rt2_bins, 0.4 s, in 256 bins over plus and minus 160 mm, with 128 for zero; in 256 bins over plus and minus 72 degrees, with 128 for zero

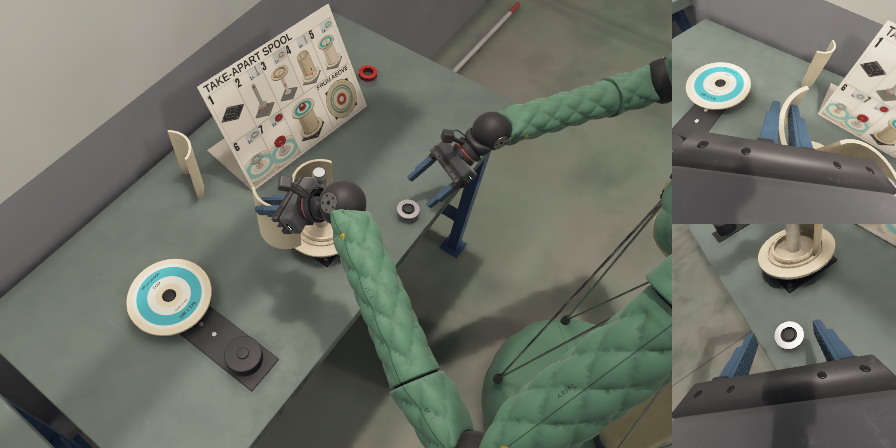R 611 44 85, 41 69 -60, 86 -52 0, 78. L 831 358 230, 84 13 -53, 15 -99 -1, 13. Camera 326 867 1258, 29 -45 -84, -84 -54 -1

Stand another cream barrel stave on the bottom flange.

0 128 128 128 128 128 128 75 100 95 110 128 128 125 255
